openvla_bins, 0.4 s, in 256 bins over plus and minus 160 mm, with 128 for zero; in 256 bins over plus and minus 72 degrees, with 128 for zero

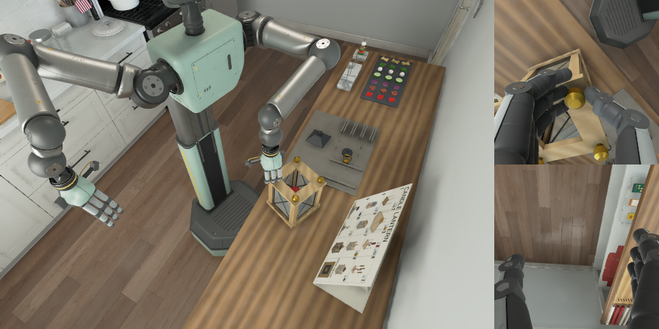R -459 135 893, 6 61 79, 94 23 -25, 126, tips 0 -75 145, 23 74 147, 0 74 147, -23 74 147. L 92 43 1175, 6 60 79, -22 -77 60, 19, tips 0 19 145, 23 -15 147, 0 -18 147, -23 -15 147. Base. Camera 1188, -6 -60 -80

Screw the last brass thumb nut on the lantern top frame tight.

128 128 128 128 128 128 255 128 128 128 128 128 128 128 128 128 128 128 128 128 128 127 128 125 125 43 128 131 128 128 132 128 128 124 128 128 127 128 128 128 128
